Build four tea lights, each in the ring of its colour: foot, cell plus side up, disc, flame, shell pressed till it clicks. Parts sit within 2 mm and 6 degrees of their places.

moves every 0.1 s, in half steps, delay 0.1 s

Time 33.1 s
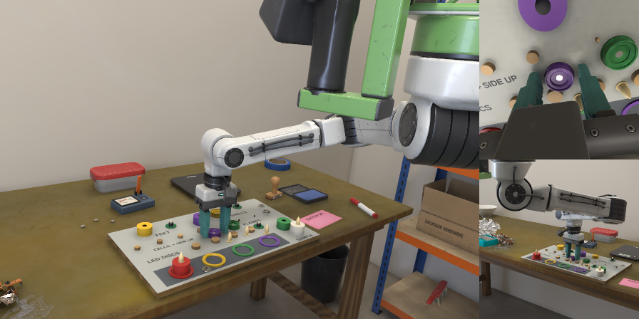C517 R492620470500600500584500554047e576544478

hold
hold
hold
R500496500502500501495
R500482500e501484503
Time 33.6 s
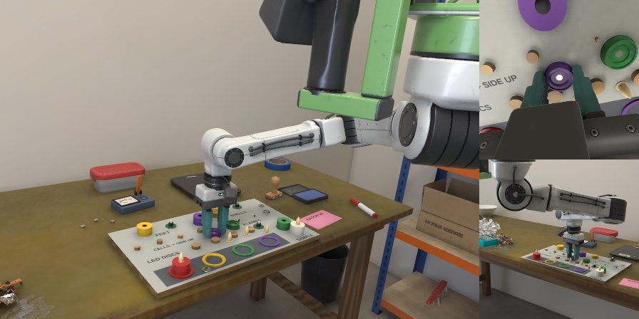C517 R492620470500600500584500554033e576544478

R502466501500500500500e500476504
R512458499498496499500e515470505
R530460495498490499500
R555474494500484500500
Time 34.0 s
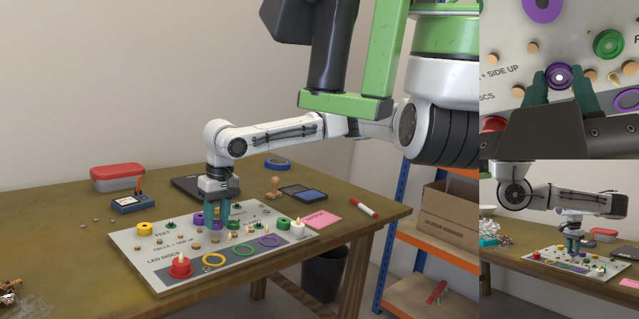C517 R493613470500600500583500556033e577539479

R576492491500480500500
R588500491500478500500
R590502490500476500500e585486487
R589514491500476500500e581490483
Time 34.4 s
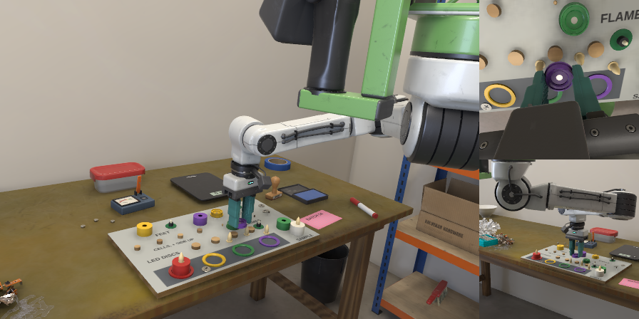C517 R510611468499600500573500568033e592537478

R585526491499478497500e575500480
R564532494498482499500e556508481
R540530496500488500500
R517520497
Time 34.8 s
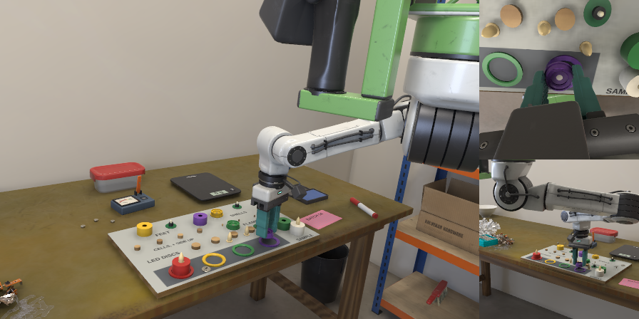C517 R526616467500600500562500579033e608536474

R505506498500498500500
hold
hold
R499504502
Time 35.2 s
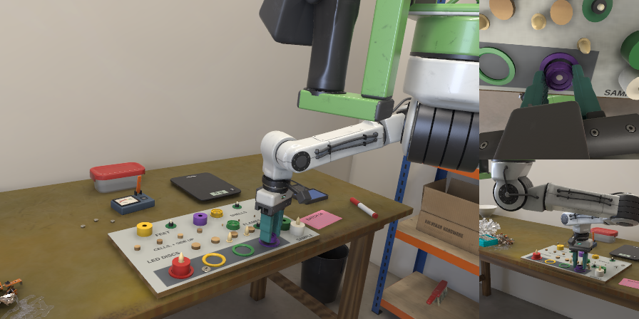C517 R527618466500600500560500580033e610537473

R501508503
R500510500
R500508500500500500510
R500504500500500500506
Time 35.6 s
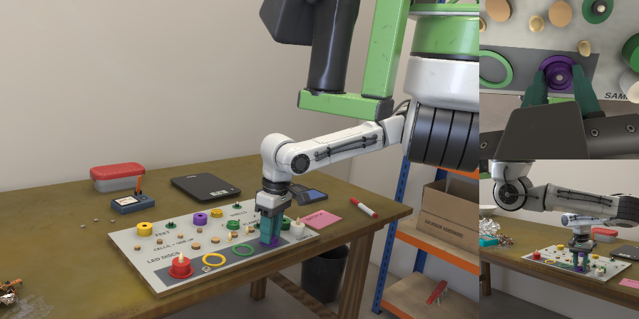C517 R527620467500600500561500580033e610538473

hold
hold
hold
hold
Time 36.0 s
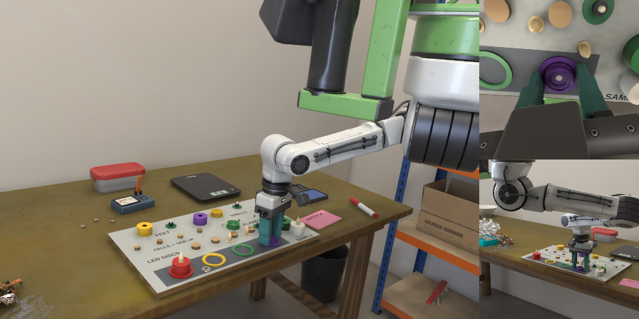C517 R527620467500600500561500580042e610539473

R500496500
R501480503500498500500
R502464510501494498500
R501458534500484491500
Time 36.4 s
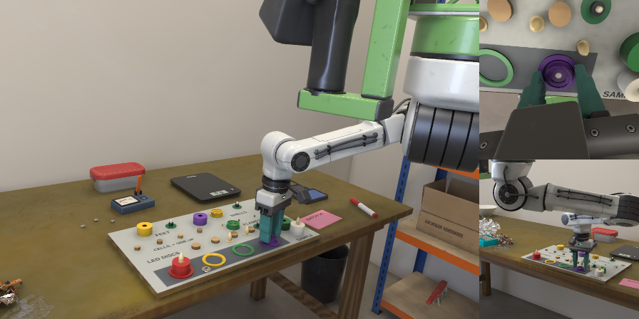C517 R527617467500600500560500580039e610537473

R500460558498474486492
R501474579497468483500
R504490594497466480500e449464517
R502498602496464482500e447476516
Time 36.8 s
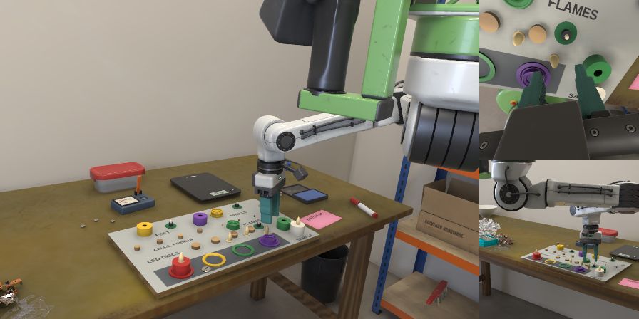C517 R528611481511599500542496591037e605528475

R502502602496464482500e446488513
R502512598494464481500e439500514
R501522590494466481500
R501528568494472481500
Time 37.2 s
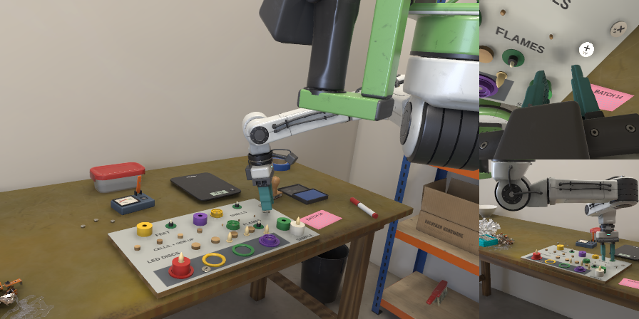C517 R528612503525597499516497599031e593525478

R502528544495480484500
R501518521498490490500
hold
hold
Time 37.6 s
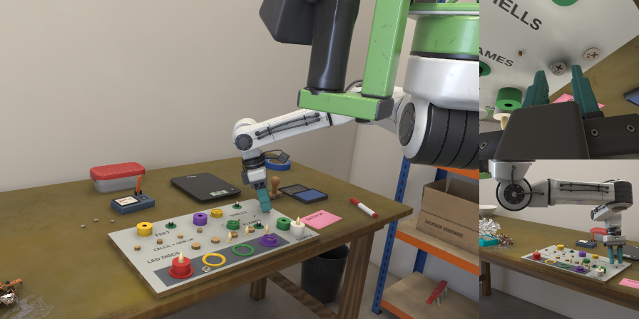C517 R528617511534594499504499600031e582529479

hold
R504508500495500502500
R507516499492502503500
R505514498495502502500
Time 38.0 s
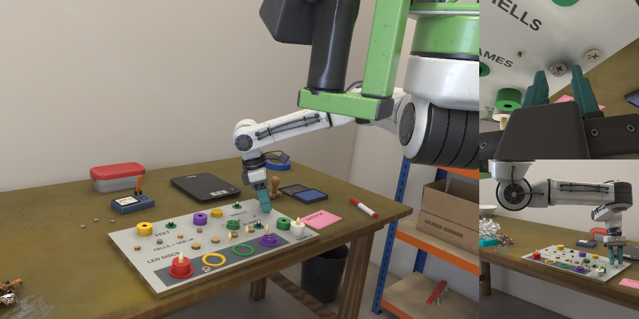C517 R529618511533594497504502600031e582530479

R503506499497500501500
hold
R500500500
R500500500500500500484
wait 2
